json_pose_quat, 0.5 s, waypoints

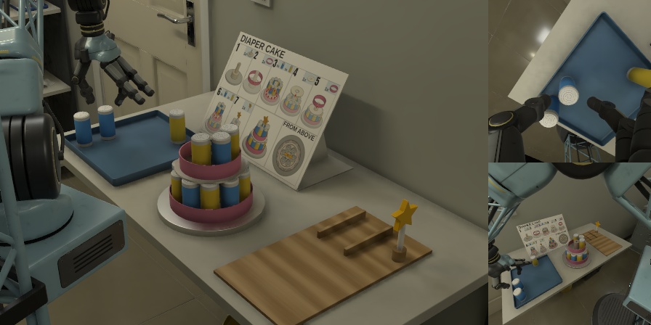R 687 463 125, 2 -6 -100, 30 -95 7, 61, tips 0 -44 175, 30 122 159, 0 41 178, -30 123 158. Base. Camera -499 -827 839, 72 51 -47, 57 -82 0
{"arm": {"position": [0.687, 0.463, 0.125], "rotation": [0.033, 0.988, 0.151, 0.004], "gripper": 0.061, "thumb": [0.000, -0.044, 0.175], "index": [0.030, 0.122, 0.159], "middle": [0.000, 0.041, 0.178], "ring": [-0.030, 0.123, 0.158]}, "base": [0.000, 0.000, 0.000]}

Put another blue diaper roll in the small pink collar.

{"arm": {"position": [0.687, 0.463, 0.096], "rotation": [0.032, 0.988, 0.151, 0.009], "gripper": 0.037, "thumb": [0.000, -0.034, 0.176], "index": [0.030, 0.125, 0.156], "middle": [0.000, 0.030, 0.178], "ring": [-0.030, 0.125, 0.156]}}
